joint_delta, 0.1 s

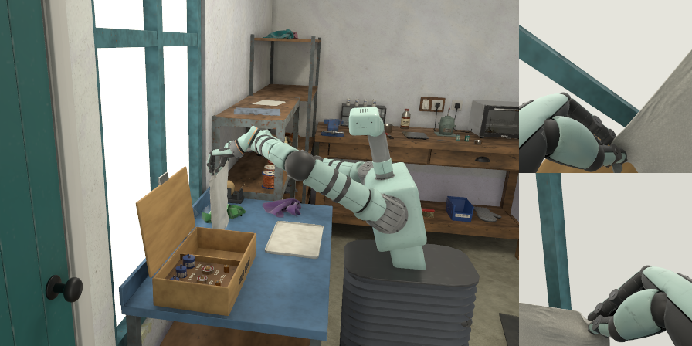R joints 80 59 -28 78 107 -51 48, 716 -171 290, 18 82 -54, 94 1 34, 0, tips 12 34 105, 18 39 104, 6 39 106. L joints 132 43 -92 73 90 -80 88, 715 58 290, 33 10 -94, -94 0 -34, 0, tips 15 -30 106, 18 -41 105, 3 -35 104. Torso joints 131. Base. Camera 290 1589 758, 16 -95 -28, -98 -17 3

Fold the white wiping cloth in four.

R517487499470504491487500t503523489i497488494m498492495 L497488506467500508476500t500474489i498514493m501504498 B500500500
